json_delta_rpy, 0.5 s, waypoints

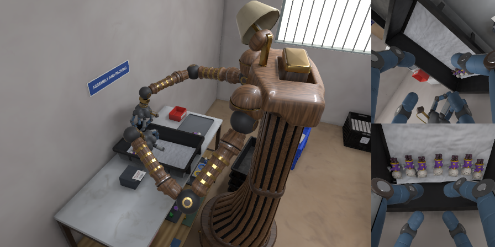R 789 -96 1000, 22 0 -98, 78 60 17, 50, tips 0 -34 179, 36 0 179, 0 36 179, -36 0 179. L 579 195 1096, -9 -64 -76, 20 74 -65, 81, tips 0 51 179, 51 0 179, 0 -50 179, -51 0 179. Base. Camera 107 1251 2067, 21 -79 -58, -97 -25 0

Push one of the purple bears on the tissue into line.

{"right": {"position": {"x": 20.5, "y": 24.1, "z": -43.0}, "rotation": {"roll": 5.1, "pitch": -3.9, "yaw": 1.3}, "grip": 0.10, "thumb": {"thumb_x": 0.0, "thumb_y": 15.7, "thumb_z": -1.8}, "index": {"index_x": -17.4, "index_y": 0.0, "index_z": -2.5}, "middle": {"middle_x": 0.0, "middle_y": -17.3, "middle_z": -2.5}, "ring": {"ring_x": 17.6, "ring_y": 0.0, "ring_z": -2.5}}, "left": {"position": {"x": -0.2, "y": -0.1, "z": 0.2}, "thumb": {"thumb_x": 0.0, "thumb_y": 0.5, "thumb_z": 0.4}, "index": {"index_x": 0.5, "index_y": 0.0, "index_z": 0.1}, "middle": {"middle_x": 0.0, "middle_y": -0.4, "middle_z": 0.1}, "ring": {"ring_x": -0.8, "ring_y": 0.3, "ring_z": -0.4}}, "base": {"forward": -0.1, "left": 0.0, "turn_left": 0.0}}
